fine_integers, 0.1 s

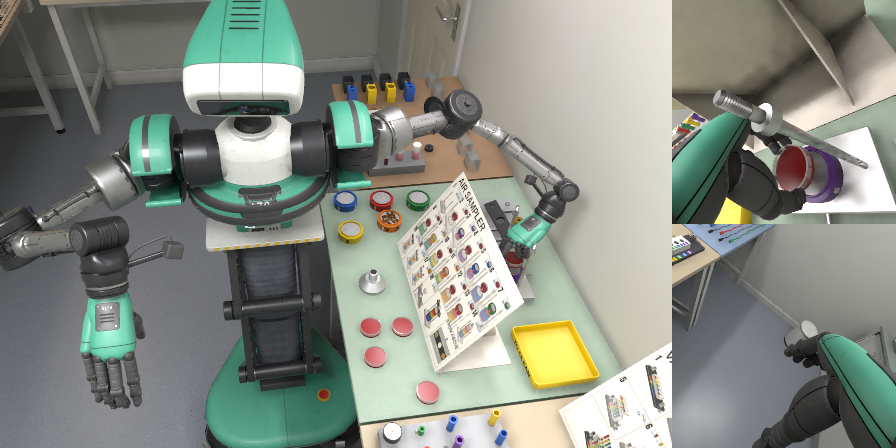R 475 -213 408, 0 0 -100, 100 0 0, 96, tips 15 -12 123, 21 106 124, 4 106 125, -13 107 122, -28 104 102. L 95 649 94, 13 3 -99, -28 96 -1, 48, tips 15 -14 124, 24 -78 125, 6 -78 125, -10 -42 56, -22 -42 51. Base. Camera 947 25 1188, -68 11 -72, 15 99 2
47484,-21305,40781,-22209,-22193,38,9600,1494,-1204,12306,2111,10564,12424,395,10632,12533,-1254,10667,12163,-2813,10435,10223,9519,64857,9396,-4306,29817,190,4838,1533,-1433,12444,2373,-7790,12522,629,-7753,12526,-1048,-4230,5618,-2206,-4208,5095,0,0,0

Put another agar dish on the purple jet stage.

47460,-21357,40779,-22209,-22191,37,9600,1492,-1200,12307,2112,10562,12425,393,10631,12533,-1256,10666,12164,-2814,10434,10224,9497,64776,9064,-4285,29805,235,3342,1629,-2822,12248,2287,-7057,12439,631,-7127,12404,-1069,-4252,5606,-2165,-4208,5080,-1,-6,-5
